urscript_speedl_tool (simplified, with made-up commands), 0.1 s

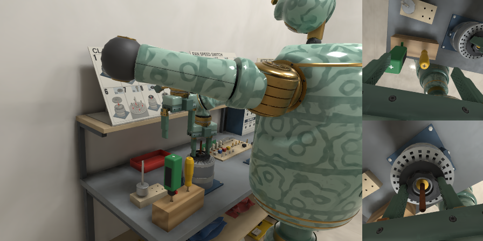R 100 401 972, 1 100 -1, 91 0 42, 54. L 5 265 817, 1 100 -1, 69 0 73, 110. Base. Camera 548, 1 27 96, 100 -5 0

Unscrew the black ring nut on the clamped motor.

right: speedl(in_tool([0.000, 0.000, 0.000, 0.01, 0.02, -2.00]), a=5)
right: rq_move(154)
left: speedl(in_tool([0.000, 0.000, 0.000, 0.00, 0.00, 0.00]), a=5)
left: rq_move(0)
set_base([0.000, 0.000, 0.00])
